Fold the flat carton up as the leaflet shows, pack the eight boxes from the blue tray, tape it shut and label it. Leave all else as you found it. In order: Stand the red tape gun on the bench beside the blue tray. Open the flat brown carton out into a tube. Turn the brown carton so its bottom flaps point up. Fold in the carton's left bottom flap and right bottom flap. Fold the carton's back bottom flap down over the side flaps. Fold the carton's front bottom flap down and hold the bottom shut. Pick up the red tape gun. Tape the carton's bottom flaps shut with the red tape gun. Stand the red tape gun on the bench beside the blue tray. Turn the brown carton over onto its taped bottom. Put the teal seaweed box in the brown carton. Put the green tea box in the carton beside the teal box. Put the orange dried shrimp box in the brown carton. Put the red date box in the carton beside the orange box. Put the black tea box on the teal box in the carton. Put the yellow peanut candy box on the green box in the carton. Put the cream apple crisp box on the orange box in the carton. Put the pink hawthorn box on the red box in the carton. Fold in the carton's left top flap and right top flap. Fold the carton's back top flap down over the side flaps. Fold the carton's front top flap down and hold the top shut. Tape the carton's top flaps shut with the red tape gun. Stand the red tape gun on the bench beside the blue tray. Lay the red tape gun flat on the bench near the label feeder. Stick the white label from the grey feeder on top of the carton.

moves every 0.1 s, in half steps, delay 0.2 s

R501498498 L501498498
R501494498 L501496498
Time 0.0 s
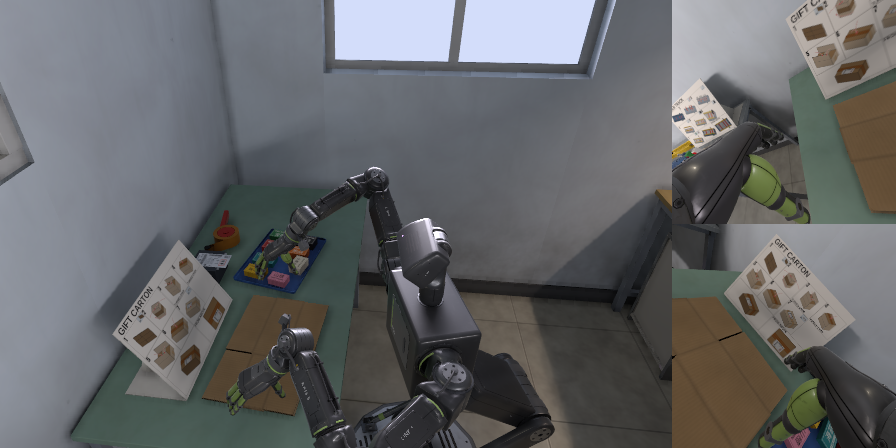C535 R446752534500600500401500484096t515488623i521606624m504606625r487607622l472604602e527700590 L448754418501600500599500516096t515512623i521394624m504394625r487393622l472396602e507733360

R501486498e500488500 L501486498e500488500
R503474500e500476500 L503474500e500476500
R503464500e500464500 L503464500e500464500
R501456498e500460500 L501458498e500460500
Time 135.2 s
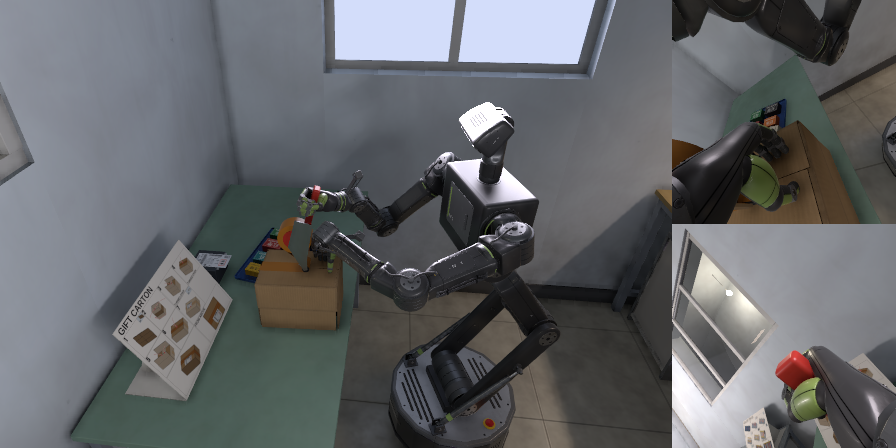C535 R471684526466492406412468535000t518560599i520537574m504533574r491528573l480529572e540751605 L490749541500600500510500401044t514481624i521423625m504421625r487420622l472418609e544710467

R502498501502500501500
L503514497
hold
hold
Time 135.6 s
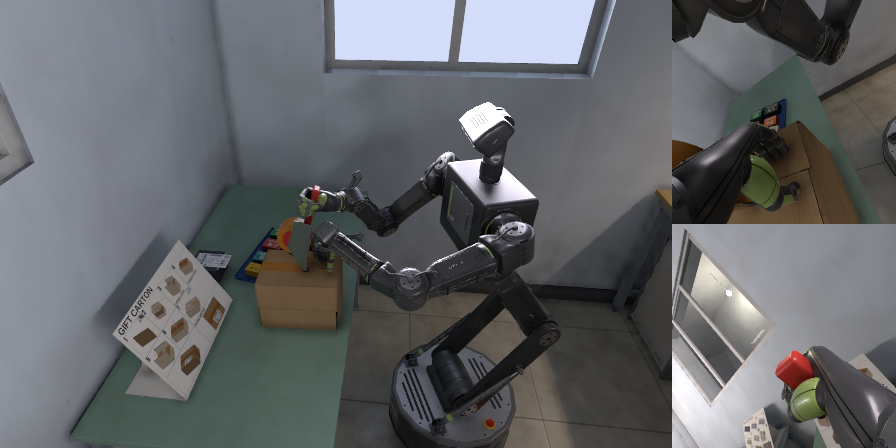C535 R471684526466492406412468535000t518560599i520537574m504533574r491528573l480529572e540751605 L490749541500600500510500401045t515482624i521423625m504421625r487420622l472418609e544709467

R511508496502502504500e507506504 L496480486500496500500
R519516493504504508500e513512506 L491466471500490500500
R522518493e515512507 L489468457502478501500t500502500i500499500m500499500
R522514495502502501500e514514502 L491480445502466501500
R524510497500502500500e515514497 L491486443502462501500
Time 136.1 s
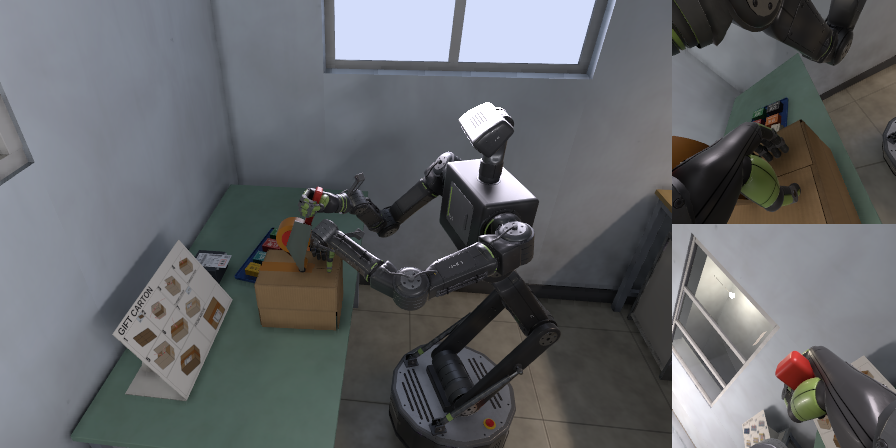C535 R473686525465492407414463536000t518560599i520536574m504533574r491528574l480529573e542753606 L489745537500600499515499401048t515484624i521422625m504421625r487420622l473418609e545707463

R523506498500500500500e515514497 L491488440503462500500
R523506498500500497500e514512496 L491488443501462498500
R524506499500502497500e515514495 L494494448501462498500
R540508500499502502500e526522494 L497514458500470500500
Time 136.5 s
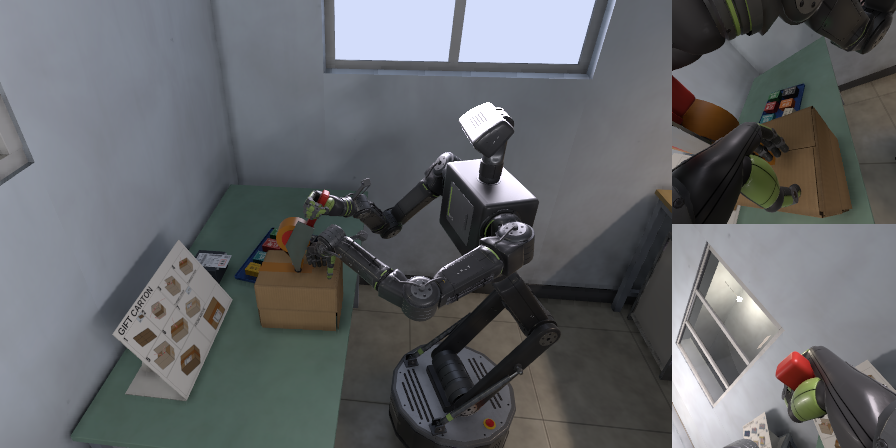C535 R477686524466491407416458535000t518560599i520536574m504534574r491529574l480529573e545755607 L487743525499600500541501409049t515485624i521421625m504421625r487420622l473418609e551706453

R558514497499502507500e542532491 L499534470498480499500
R578518495499500510500e557540491 L502538486
R588520496499500510500e570544489 L501532496500498500500
R590522495498502512500e578544488 L503520500
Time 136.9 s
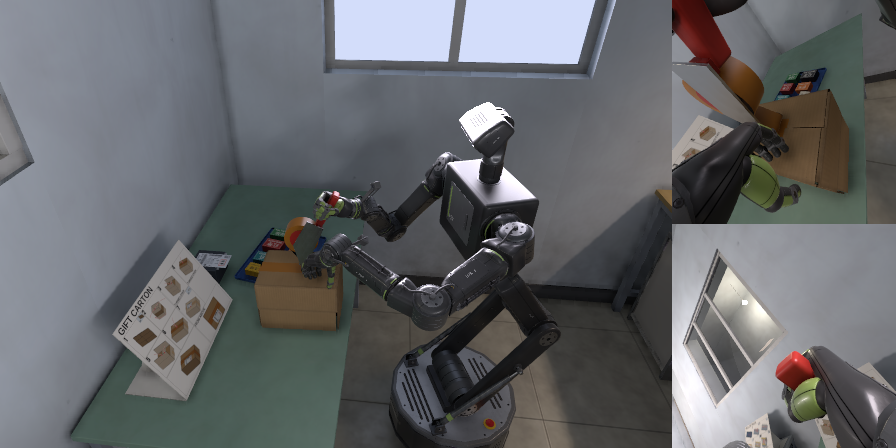C535 R487688524465489407420453536000t518560599i520536574m504534574r491529574l480530573e553761606 L486748517500600500558500419049t515485624i521421625m504420625r487420622l472418609e554708448

R588524496498502512500e584540487 Lm500500501
R583524495499500510500e588536488 L501520498i499498501m500500501
R580524495499500510500e594532488
R574522497498500509500e593526490
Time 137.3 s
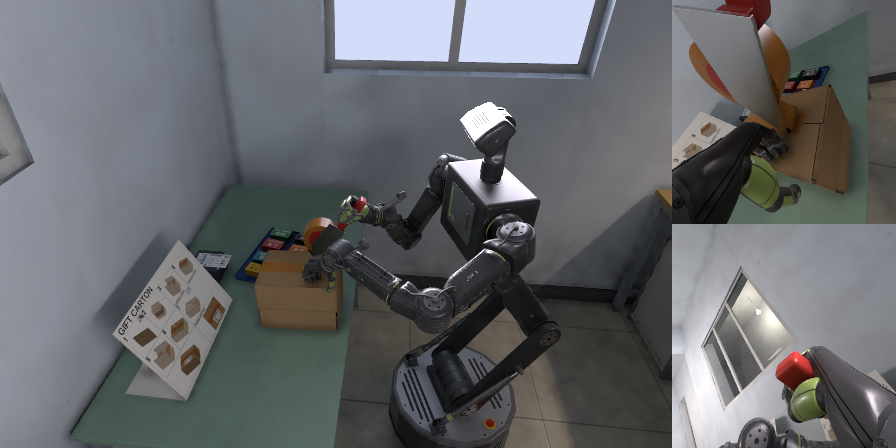C535 R507691522466486407427442536000t518560599i520536574m504534574r491529574l480530573e569769604 L486749518498600502559503419049t515485624i521422625m504421625r487420622l472418609e555709448

R565520495498500506500e587518490 Li499497501
R554518496499500504500e582512490 Li500496501m500499501
R548518496499498504500e579508491
R547522498499496510500e585506493 L501520498
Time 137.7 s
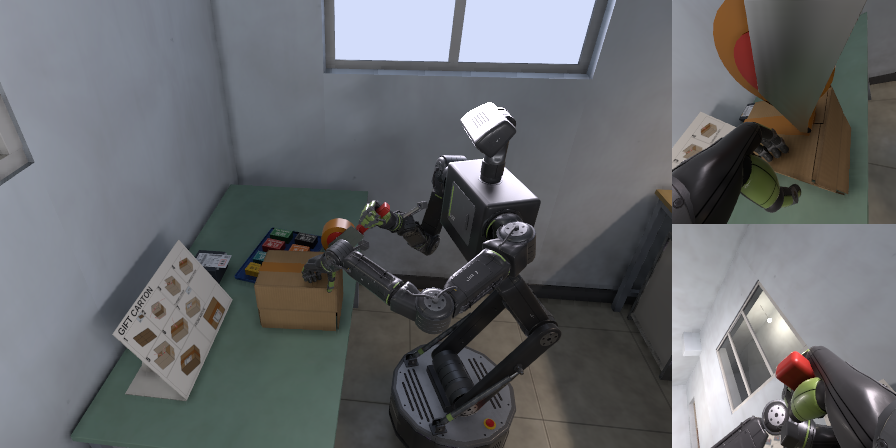C535 R523694521467483407434434536000t518560599i520536574m504534574r491529574l480530573e586773602 L486749518498600502558503419048t515485624i521422625m504421625r487420622l472418609e555709448

R547528498500496518500e592500491 Li499496500
R547532498501494524500e594494488 Li499495500
R549532497502492528500e580490492
R554532496504492532500e558492502
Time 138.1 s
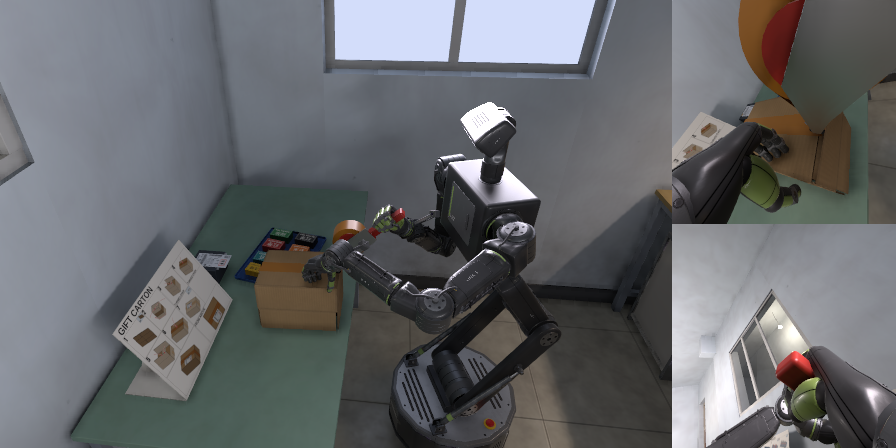C535 R534699520471480406443425534000t518560599i520536574m504534574r491528573l480529573e604773600 L486749518498600502558503419049t515485624i521422625m504421625r487420622l472418609e555709448

R551528499503494534500e536494510
R550526500503494537500e520496514 Li499495500
R545526499506492536500e502498523 Li499494500m501499501
R527516499503494524500e490502521
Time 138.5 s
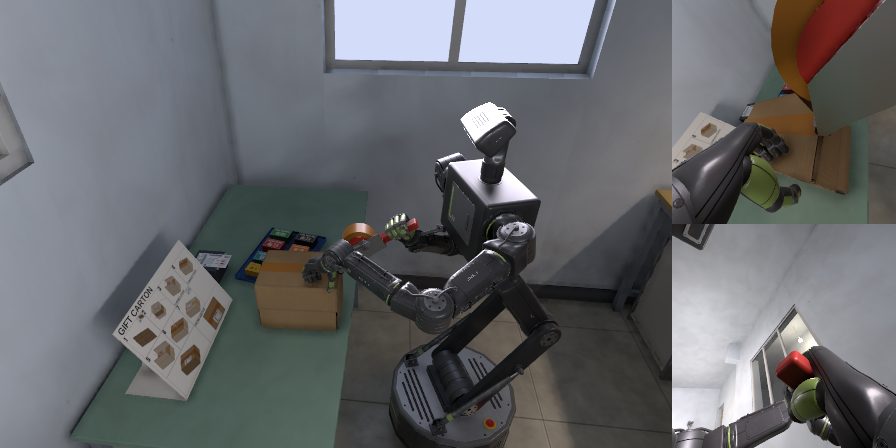C535 R546706519481477405461413529000t518560599i520536574m504533574r491528573l480529573e615771601 L486749518498600502558503419049t515485624i521422625m504421625r487420622l472418609e555709448

Re488504511
R500498500 Li500496501
R500498500503500505500
R499498502
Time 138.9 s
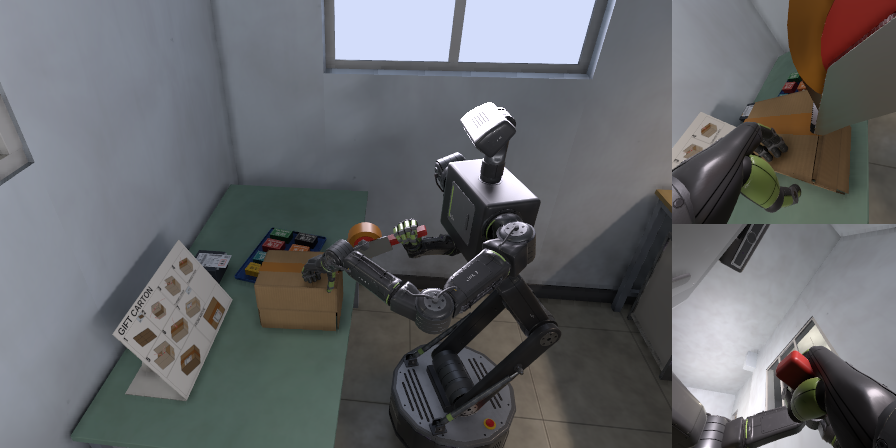C535 R551709519487476404471408527000t518560599i520536574m504533574r491528573l480529573e615771602 L485749518498600502558503419050t515485624i521420625m504421625r487420622l472418609e555709448

hold
Lm499500501
hold
R497498503 Li500497500
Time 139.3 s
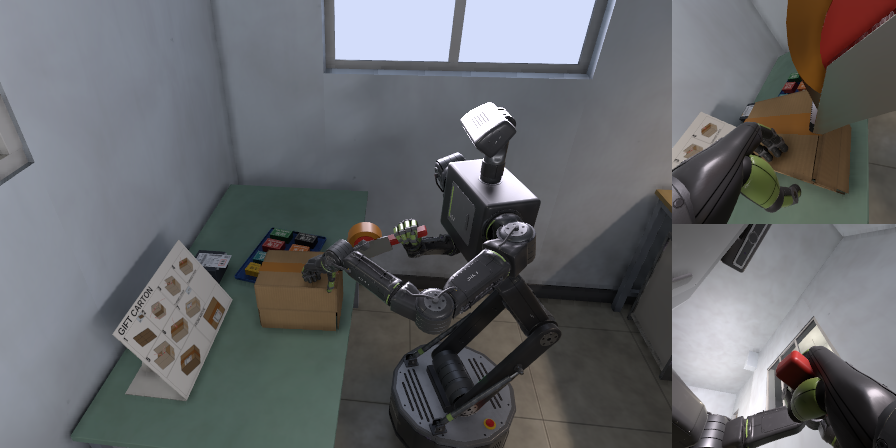C535 R551709519487477404472408526000t518560599i520536574m504533574r491528573l480529573e615771603 L486749518498600502558503419050t515485624i521420625m504420625r487420622l472418609e555709447

R495498503500500506500
hold
Li501497501m499499502
Li501497501
hold
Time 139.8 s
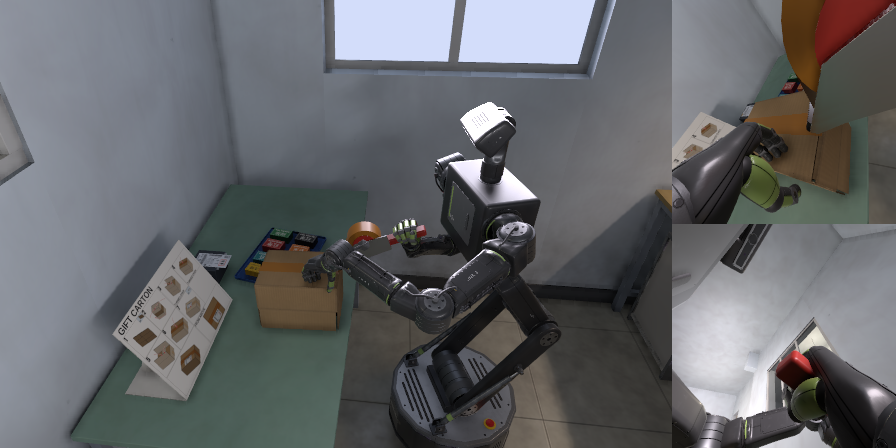C535 R551709519487476404473408526000t518560599i520536574m504533574r491528573l480529573e614771603 L485749518498600502558503419049t515485624i520420626m504421625r487420622l472418609e555709448

R500506500500502500500e507498504
R505522497500506494500e531492500 Li501497500
R509536492496508492500e544488498
R506538492495506493500e533492499
R500534494498504499500e508498506 Li501498500
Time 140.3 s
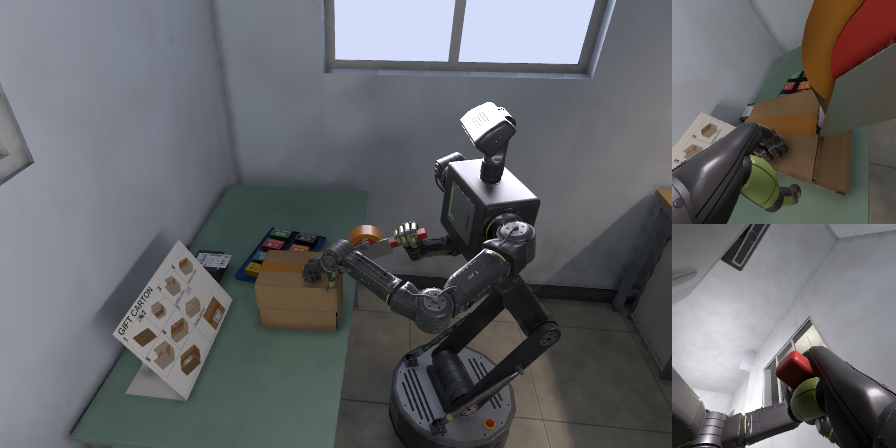C535 R552714518482475405469410529000t518560599i520536574m504533574r491528573l480529573e621769602 L485749518498600502558503419050t515485624i521420626m504421625r487420622l472418609e555709448

R491526498502500510500e476508516
R489516501506496521500e450516525 Li501499500
R490510502508494528500e429520537 Li501500500
R496506502510492532500e417518545
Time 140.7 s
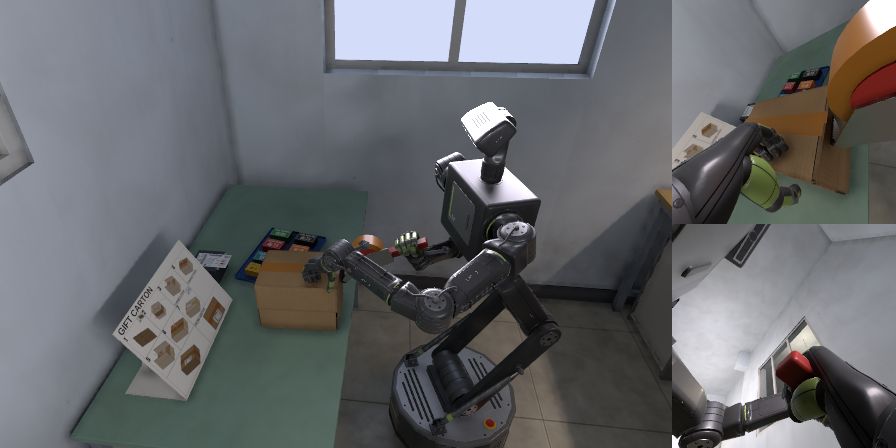C535 R552720517483474405472409530000t518560599i520537574m504533574r491528573l480528572e618770604 L485749518497600502558503419050t515485624i521419626m504421625r487420622l472418609e555709448

R497504500511490533500e413512544 Lm500497501
R496504502511490536500e412508538 Li500501500
R496504502510488537500e407502539 Lm500498501
R494504500510490535500e412498536 Li499503500
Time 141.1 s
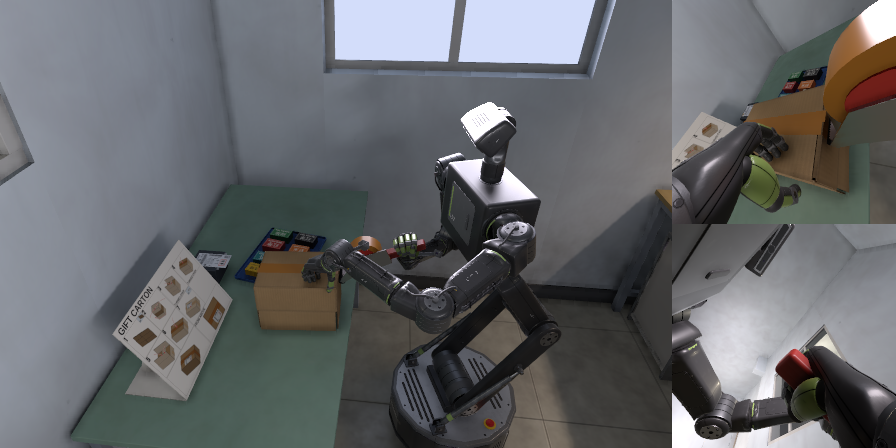C535 R552722517493478403489403522000t518560599i520537574m504533574r491528573l481528572e604772612 L485749517497600502559503419051t515485624i522417625m503420625r487420622l472418609e555709448

Re439498522 Li499505500
R494498500503496515500 Lm501501501
Li500505500m502502501
Li500506500
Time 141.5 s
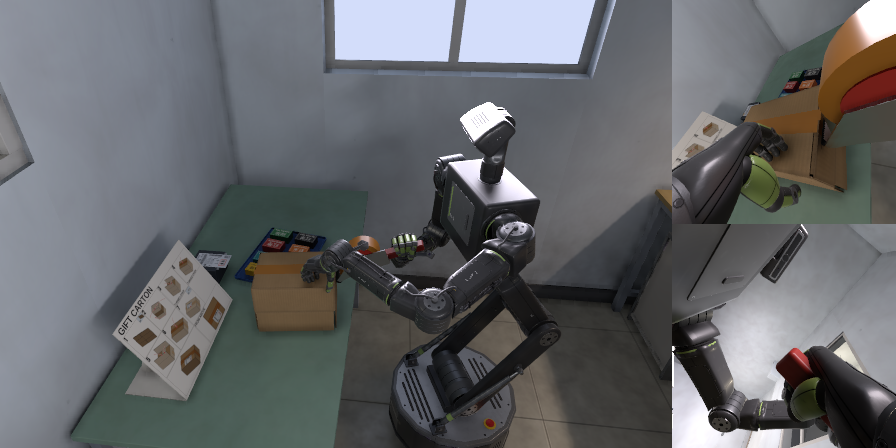C535 R552723517498481402498402519000t518560599i520537575m504533574r491528573l481528572e595772616 L485749517497600502559503419052t515485624i521417625m502418625r487420622l472418609e555709448

R496496502 Li501506500m502503501
R493496505502496513500 Li501507499
R488494514502492513500 Lm501503501
R483494523504490511500 Li501507500
R480496527504490511500 Lm502504501
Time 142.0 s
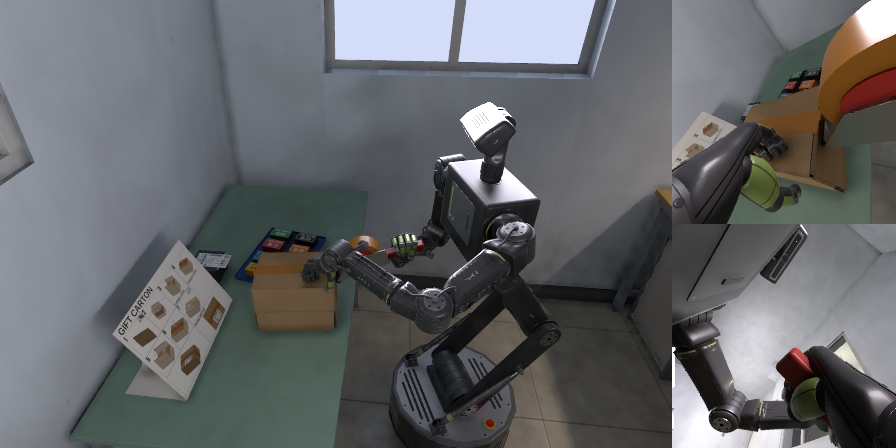C535 R552723518499482402498402518000t518560599i520537575m504533574r491528573l481528572e594772617 L485749517497600502559503419050t515485624i521421625m504419625r487420622l472418609e555709448

R481502523502492510500 Li500501500m502505501
R484512515502494513500 Li500501500
R488522508 Li500500501m501505501
R489526501 Li500499501
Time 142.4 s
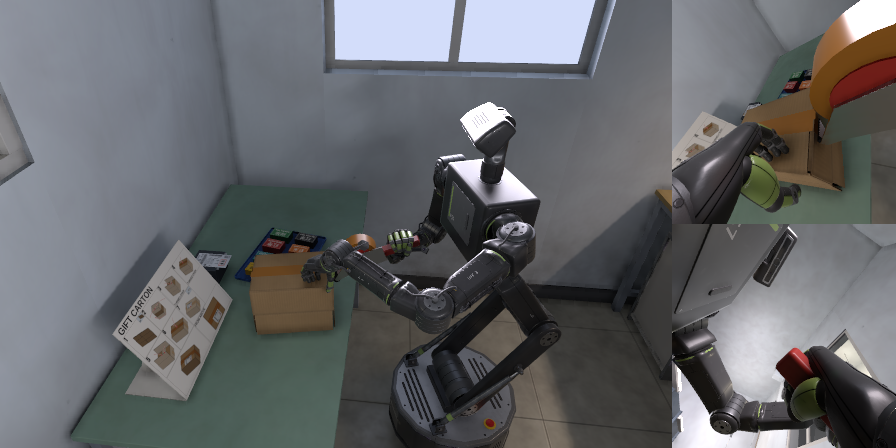C535 R549723523504482402496402518000t518560599i520537575m504533574r491528573l481528572e591771622 L485749518497600502559503419048t515485624i521424625m504419625r487420622l472418609e555709448

R494516498501496508500 Li500498501
R503486500501496498500 Li500498500
R510456501501498490500 Li500497500
R510434501500498484500 Li500496500m500503500
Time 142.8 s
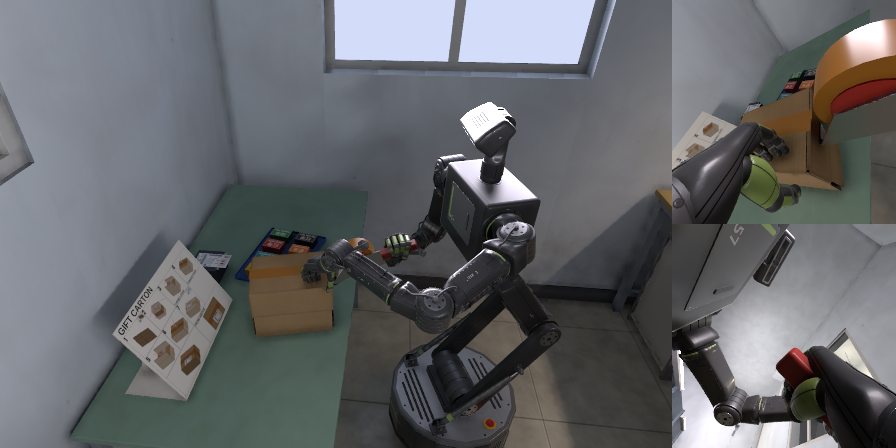C535 R549727523504483402495402517000t518560599i520537575m504533574r491528573l481528572e592771622 L485749517497600502559503419048t515485624i521424626m505421626r487420622l472418609e555709448

R502420501501500480500 Li500495500
R489408501504500477500 Li500494500
R482404500504500477500
R477402499501500477500 Li500494500
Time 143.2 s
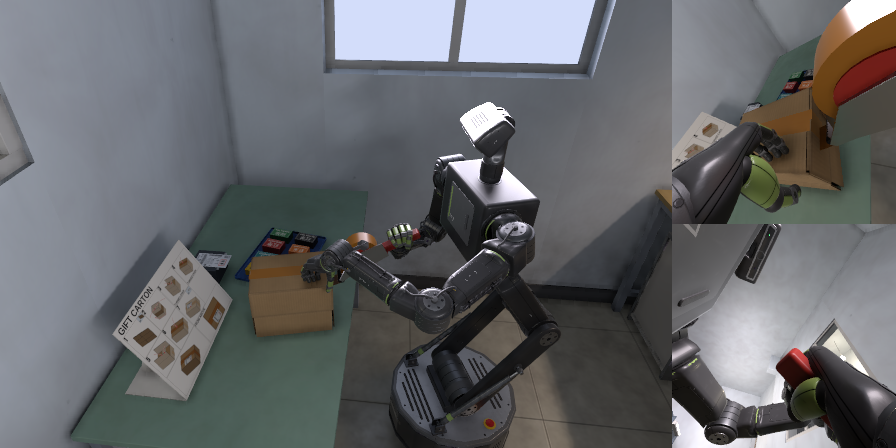C535 R549712523502482402478404518000t518560599i520537575m504533574r491528573l481528572e591771622 L485749518497600502559503419048t515485624i521424625m504421625r487420622l472418609e555709448

R476402501502500476500
R476402501502500476500 Li501494501
R480418502501502480500
R492454501501502490500
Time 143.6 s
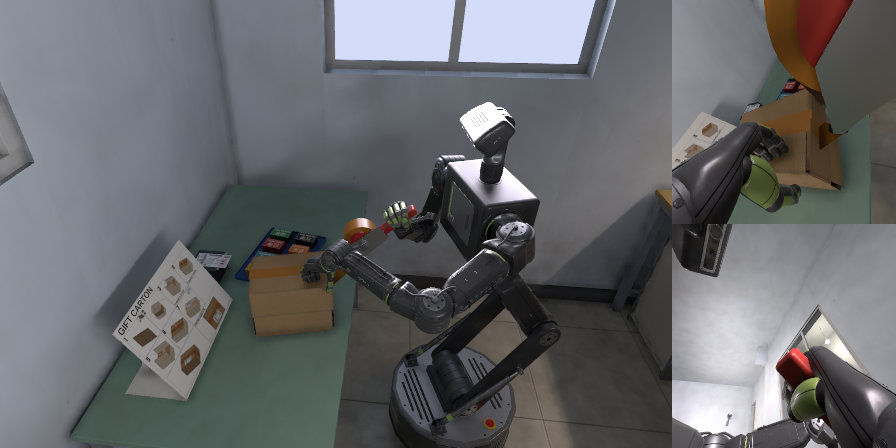C535 R544692523499482402459410517000t518560599i520537575m504533574r491528573l481528572e574769619 L485749518497600502559503419049t515485624i521421625m504421625r487420622l472418609e555709448

Lm500502501
hold
hold
hold
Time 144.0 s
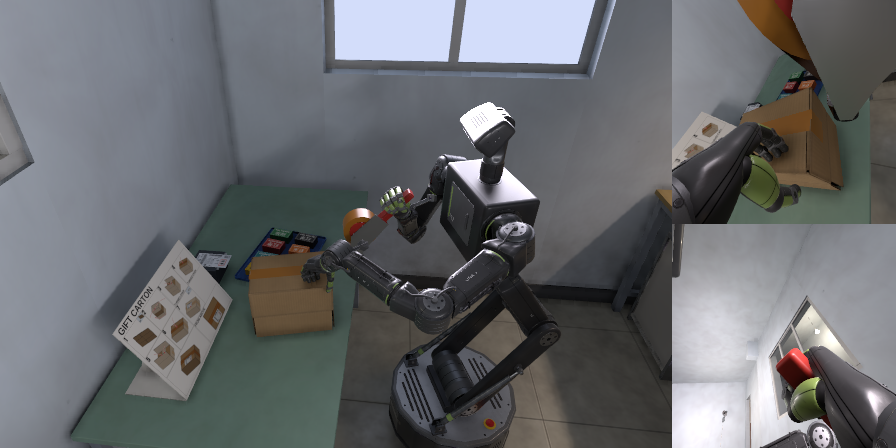C535 R542683523497482402452414517000t518560599i520537575m504533574r491528573l481528572e570768616 L485749517497600502559503419050t515485624i521420625m504421625r487420622l472418609e555709448

hold
Li501497500
R503498500
hold
Lm499502501
hold
L508518499i500498501
L507502498
L507480498
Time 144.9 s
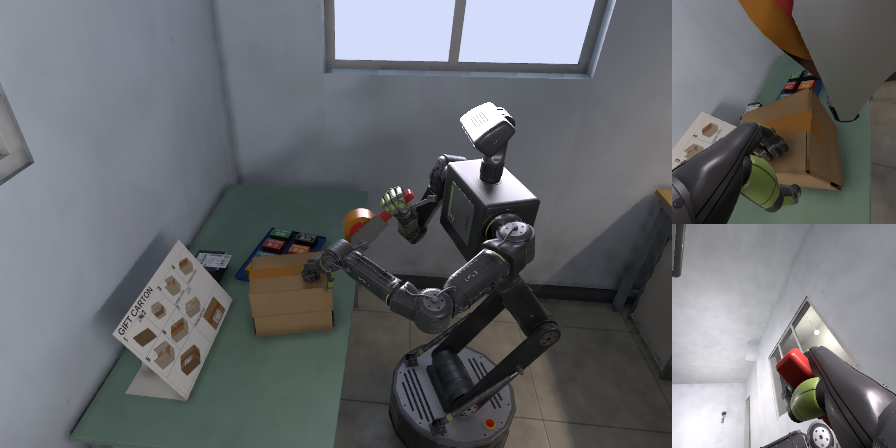C535 R542684523497482402452414517000t518560599i520537575m504533574r491528573l481528572e570768616 L485749518497600502559503419050t515485624i521419625m504421625r487420622l472418609e555709447

L506458502i500501500m501502500
R506494502 L505444504i500502499m501500499
R495476503503504503500 L506460502i500503499m501498499
R476454503506508500500 L503482503
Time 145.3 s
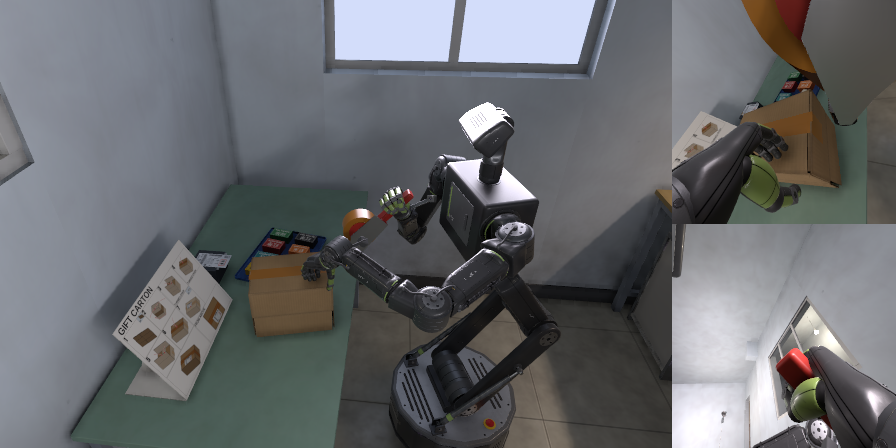C535 R541684523497482402452414517000t518560599i520537575m504533574r491528573l481528572e570768616 L485743517500600500558501419050t515485624i521419626m504423626r487420622l472418609e554705448

R445466506508514496500
R417498508511522493500
R405516513512526492500
R407518520512526492500e483486517
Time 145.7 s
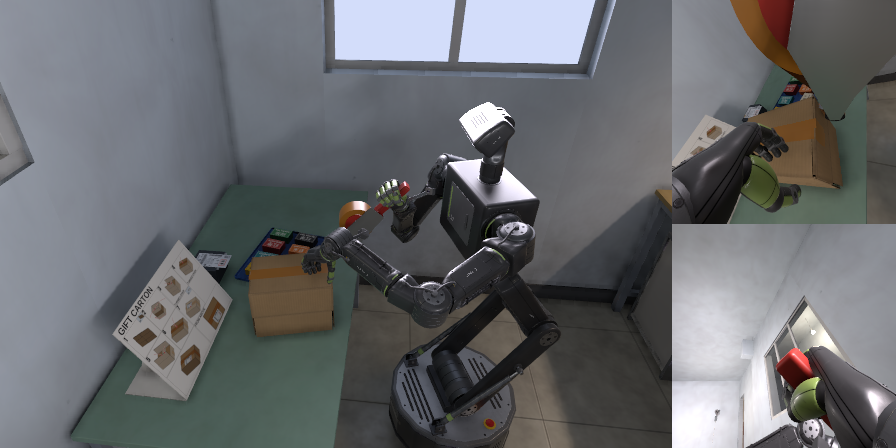C535 R532678524488486402450415518000t518560599i520537575m504533574r491528573l481528572e560764615 L486740517500600500558500419049t515485624i521421625m504421625r487420622l472418609e553704448

R409518527511524491500e482486521
R410518531509524489500e481484523
R409518536510526488500e481484523
R411516540510526488500e482482521
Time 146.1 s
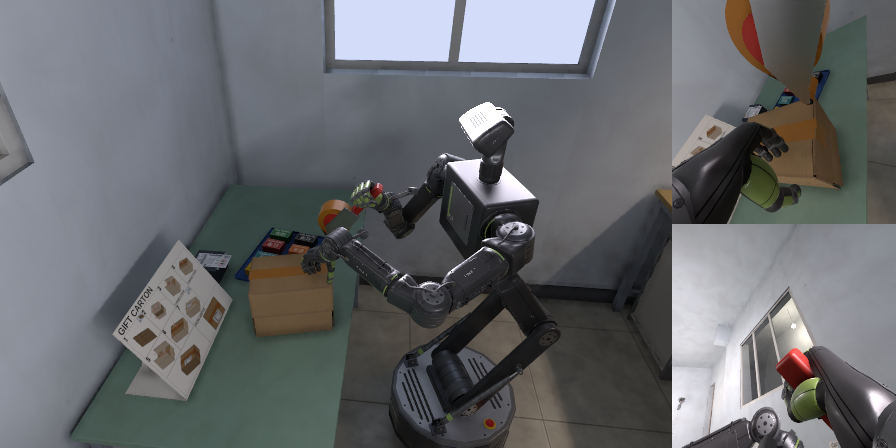C535 R510683530470494405446419522000t518560599i520537575m504533574r491528573l481528572e557761619 L486740517500600500558500419049t515485624i521421625m504421625r487420622l472418609e553704448

R414518545510524488500e482482524
R418518551510522488500e482482527 L503498500
R419518555509522487500e484482528
R422518557506524487500e485480527
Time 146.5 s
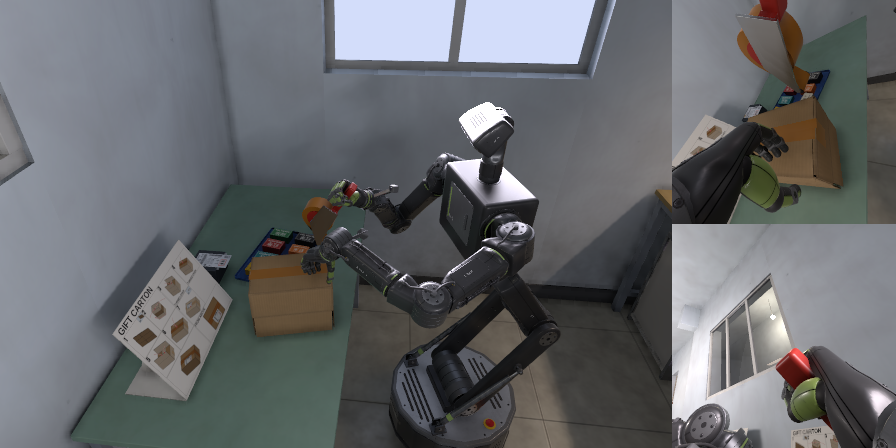C535 R490688540453504412442423528000t518560599i520537575m504533574r491528573l481528572e554758623 L485740517500600500558500419049t515485624i521421625m504421625r487420622l472418609e553704448

R426518563506522487500
R430518567506522484500
R434520572506522484500
R438522573506520484500
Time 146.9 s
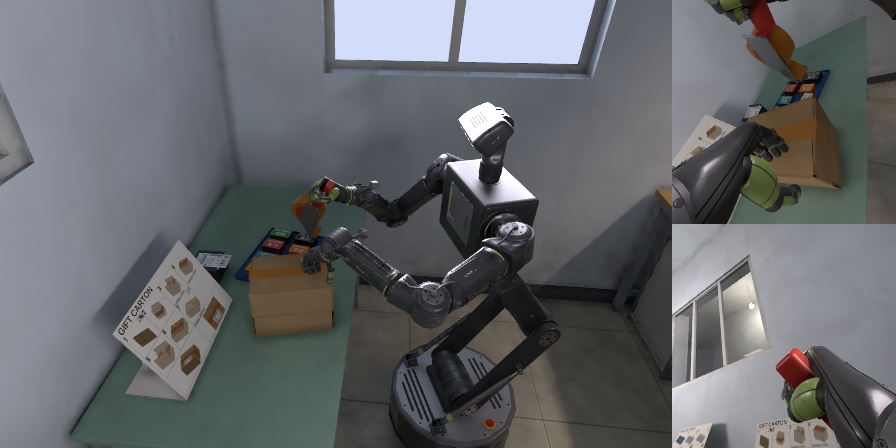C535 R472693554440512421439429535000t518560599i520537575m504533574r491528573l481528572e552755629 L485740517500600500558500419049t515485624i521421625m504421625r487420622l472418609e553704448

R441522576504518483500
R444520578503518481500e490472536
R447522581503520481500e492472538
R450524584501518480500
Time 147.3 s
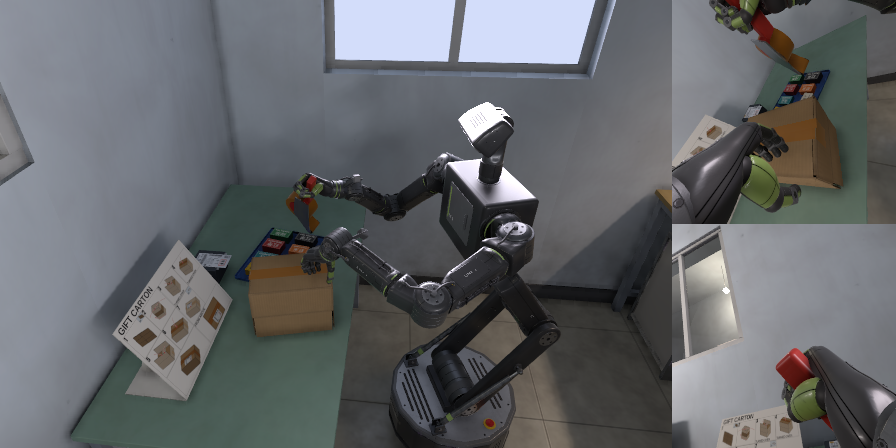C535 R458699571432521430435438544000t518560599i520537575m504533574r491528573l481528572e552751636 L485740518500600500558500419049t515485624i521421625m504421625r487420622l472418609e553704448

R456524586498516480500
R462524588498516480500
R466528589500516479500
R471530590497516479500
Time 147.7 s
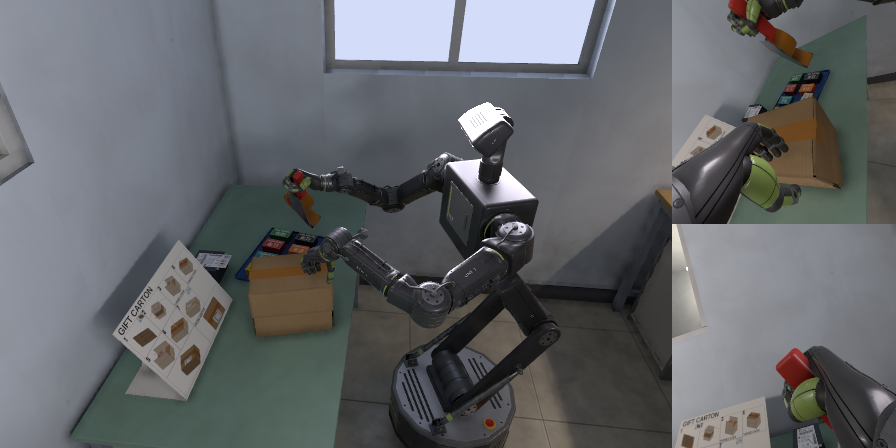C535 R447706591427529438433449554000t518560599i520537575m504533574r491528573l481528572e552747643 L485740518500600500558500419049t515485624i521421625m504421625r487420622l472418609e553704448

R476532593495514478500e508468541
R481532594494512476500e509464545
R485532595491512477500e510466540
R491536594488512477500
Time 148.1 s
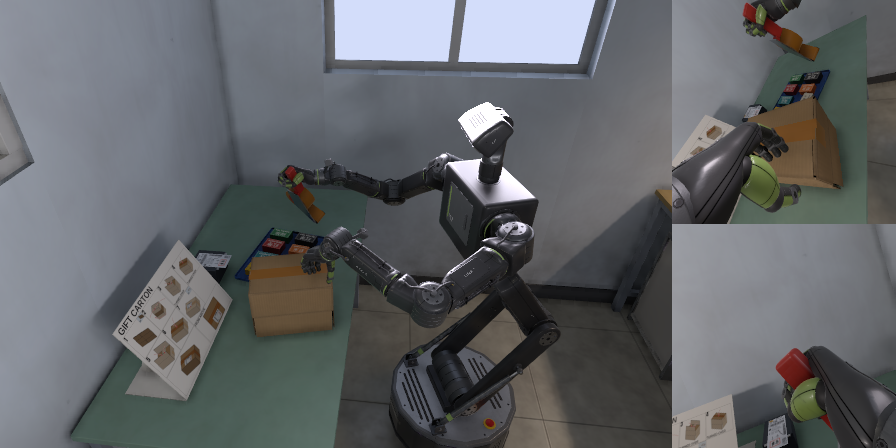C535 R441714612426538444433463564000t518560599i520537575m504533574r491528573l481529572e555741652 L485740518500600500558500419049t515485624i521421625m504421625r487420622l472418609e554704448

R496538594485510477500
R502542593484508476500
R509542594481504479500
R516544592477502478500
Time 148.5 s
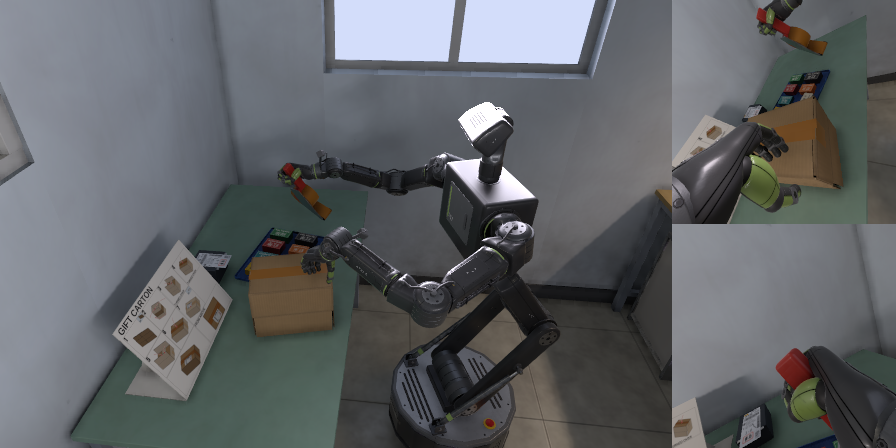C535 R439723633428542444433482572000t518560599i520537575m504533574r491528573l481529572e560736660 L485740518500600500558500419049t515485624i521421625m504421625r487420622l472418609e554704448

R521546586475502476500
R526544580471500478500
R531542568469496484500
R532536558467494490500
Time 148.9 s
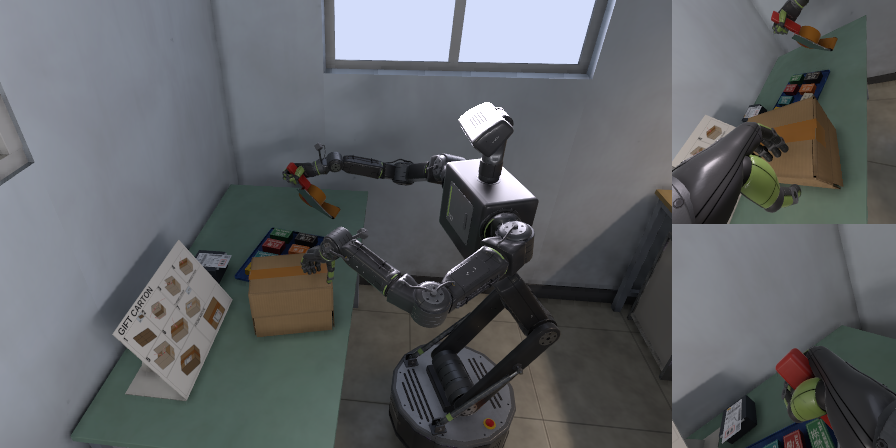C535 R443734653434541437434507574000t518560599i520537575m504533574r491528573l480529573e567729668 L486740518500600500558500419049t515485624i521421625m504421625r487420622l472418609e554704448

R534530547467492493500
R536524538465492494500
R535518530466490500500
R533512523469488505500
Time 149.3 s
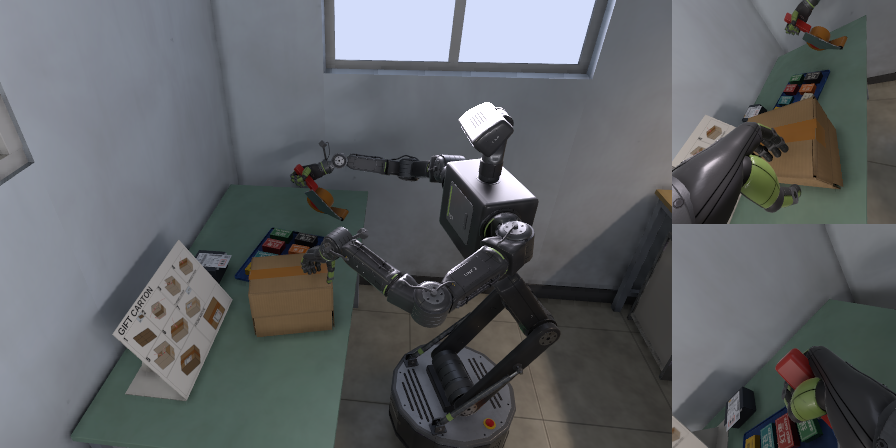C535 R450742665439525425431528566000t518560599i520537575m504533574r491528573l480529573e572732668 L486740518500600500558500419049t515485624i521421625m504421625r487420622l472418609e554704448

R524504512480492504500
R510498503492498501500
hold
R503494497
